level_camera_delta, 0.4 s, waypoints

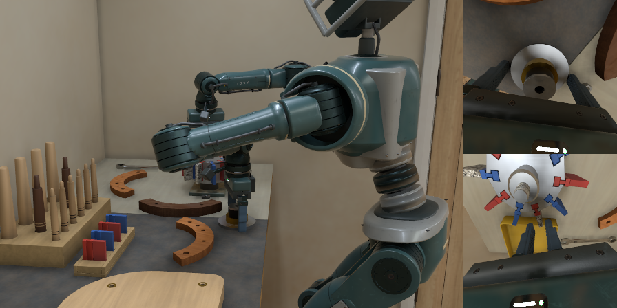R -80 405 1664, -3 98 18, -98 1 -21, 21. L 19 519 1327, 0 100 0, -21 0 98, 110. Base. Camera 1271, 0 25 97, 100 -1 0

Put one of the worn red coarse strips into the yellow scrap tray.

R500532500500500500479 L498452499500501500460 B500500500
